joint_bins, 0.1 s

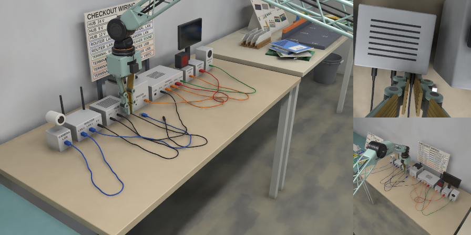R joints -15 66 58 0 56 13, 1021 259 851, -1 0 -100, 2 -100 0, 9. Torso joints 162. Base. Camera -14 1279 1567, 54 -70 -47, -80 -60 -1

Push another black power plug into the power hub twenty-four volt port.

128 128 128 128 128 128 0 128 128 128 128
